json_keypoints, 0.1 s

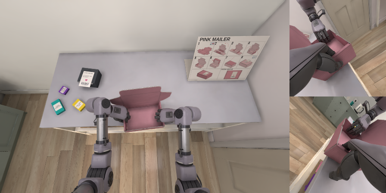R 368 -132 804, 15 -2 -99, 3 100 -2, 61, tips 15 9 125, 24 86 126, 5 84 125, -14 84 121, -36 84 109. L 369 130 817, -10 -2 -99, 7 100 -3, 2, tips 26 -52 120, 22 -70 129, 5 -67 129, -12 -65 126, -32 -66 112. Base. Camera 216 -2 1603, 36 -1 -93, -3 -100 0
{"right": {"points": [350.1, -129.4, 922.7, 366.9, -172.1, 804.7, 369.0, -91.6, 803.4], "thumb": [15.4, 9.5, 124.8], "index": [24.0, 85.8, 126.3], "middle": [5.0, 84.2, 125.5], "ring": [-14.1, 84.0, 121.3], "little": [-35.9, 84.4, 109.2]}, "left": {"points": [381.0, 132.8, 936.6, 369.9, 140.8, 816.9, 368.4, 119.3, 817.5], "thumb": [26.3, -52.1, 120.3], "index": [22.4, -70.0, 129.1], "middle": [5.0, -67.4, 128.8], "ring": [-12.3, -65.1, 126.1], "little": [-32.0, -65.9, 111.5]}, "base": [0.0, 0.0, 0.000]}

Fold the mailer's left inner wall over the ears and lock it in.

{"right": {"points": [344.3, -124.8, 929.7, 363.7, -160.5, 809.9, 366.5, -80.1, 813.4], "thumb": [15.3, 9.4, 124.8], "index": [23.8, 85.1, 126.6], "middle": [5.0, 83.7, 125.5], "ring": [-14.2, 83.5, 121.3], "little": [-36.2, 84.4, 109.2]}, "left": {"points": [380.8, 132.0, 934.4, 368.2, 140.8, 814.9, 367.2, 120.8, 815.2], "thumb": [27.1, -78.6, 102.3], "index": [21.4, -54.0, 126.1], "middle": [5.0, -56.7, 125.8], "ring": [-11.7, -60.8, 125.0], "little": [-31.7, -65.8, 111.5]}, "base": [-0.1, 0.0, 0.000]}
